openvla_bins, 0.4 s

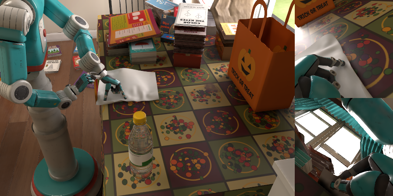R -212 -83 1120, 79 -15 59, 24 -82 -53, 0, tips 10 27 83, 11 34 83, 4 29 44, -6 27 39, -14 27 35. L -120 0 1013, 9 98 17, -99 11 -11, 43, tips 8 7 81, 14 -68 83, 4 -23 48, -6 -23 42, -13 -23 39. Camera 1432, -1 -78 -63

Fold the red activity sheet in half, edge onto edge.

127 124 134 128 128 128 0 128 128 128 128 128 128 128 128 128 128 128 128 128 128 128 128 133 128 122 117 118 179 128 130 127 128 128 128 128 128 128 128 128 128 128 128 128
